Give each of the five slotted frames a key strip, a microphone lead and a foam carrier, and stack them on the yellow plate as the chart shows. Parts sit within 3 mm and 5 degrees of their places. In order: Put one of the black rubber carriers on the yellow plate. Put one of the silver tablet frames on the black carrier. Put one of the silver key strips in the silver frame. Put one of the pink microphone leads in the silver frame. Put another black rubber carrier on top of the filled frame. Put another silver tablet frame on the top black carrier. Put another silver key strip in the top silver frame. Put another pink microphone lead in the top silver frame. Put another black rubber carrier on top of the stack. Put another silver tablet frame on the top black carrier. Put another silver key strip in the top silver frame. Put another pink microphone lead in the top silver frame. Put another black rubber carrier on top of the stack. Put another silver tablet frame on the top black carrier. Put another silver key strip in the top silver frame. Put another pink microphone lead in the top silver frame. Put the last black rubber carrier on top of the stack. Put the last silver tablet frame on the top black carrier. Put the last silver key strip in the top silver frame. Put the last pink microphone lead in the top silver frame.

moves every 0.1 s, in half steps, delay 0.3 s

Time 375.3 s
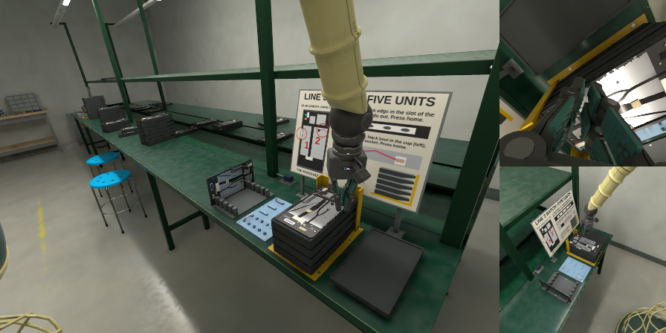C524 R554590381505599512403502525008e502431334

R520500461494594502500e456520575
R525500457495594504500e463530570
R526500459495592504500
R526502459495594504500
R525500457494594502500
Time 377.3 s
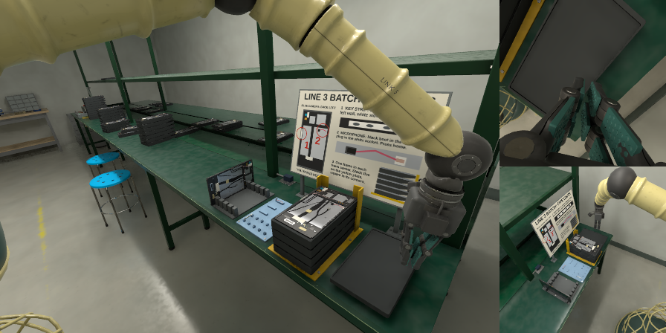C524 R579603345488599506586513451008e497467367

R499536498502520499500
R497516499500510500500
hold
R499498503499500498500
hold
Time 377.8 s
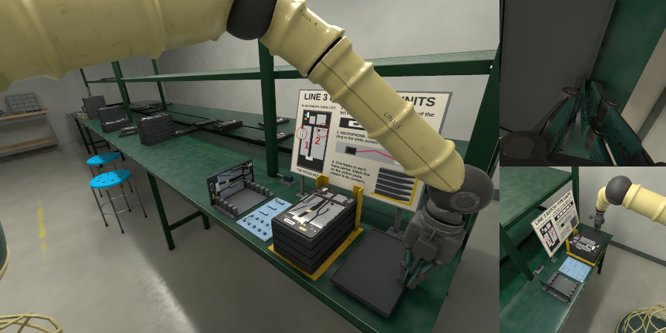C524 R580616344490599510567515427008e501478366

hold
hold
R498502501502500499500
R498504501
R500506500501498497500
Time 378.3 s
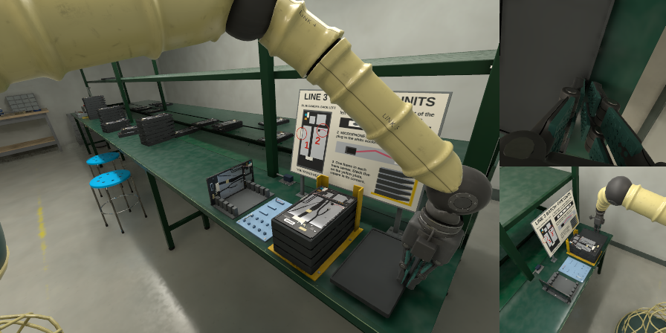C524 R580616344491599510567514427008e501478366

R500508500
R498510501
R498510501
R498498501
hold
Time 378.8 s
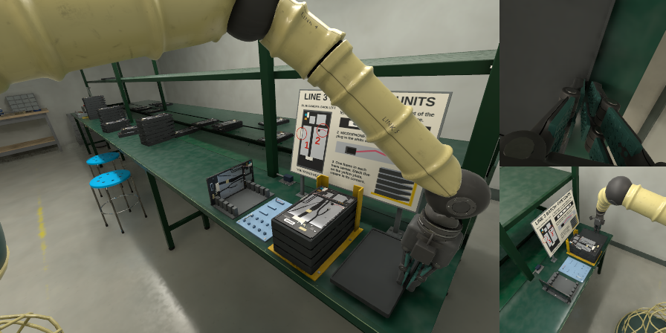C524 R580618344492599511568514428008e501478365

hold
hold
hold
hold
hold
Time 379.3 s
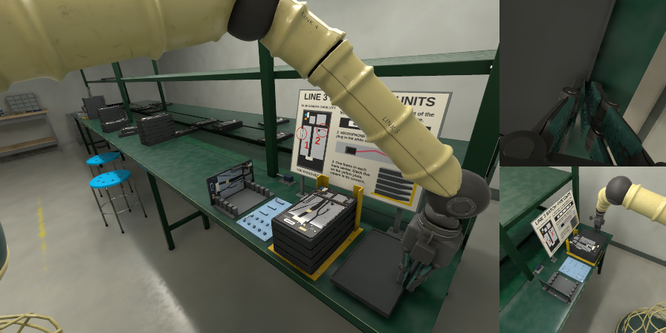C524 R580618344492599511568514428008e501478365

R500500500500500500492
hold
hold
hold
hold
R498492501
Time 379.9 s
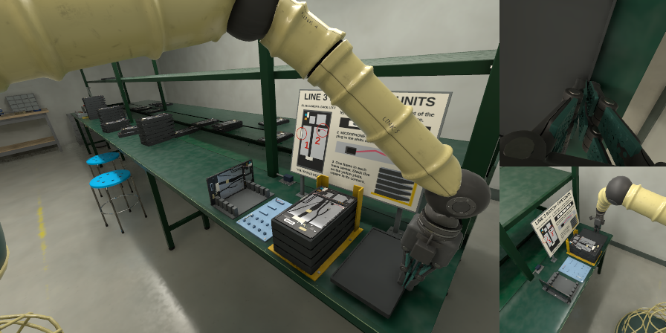C524 R580618344491599511568514428003e501478365

R498486501
hold
R498494501
hold
hold
R498474494500492500500
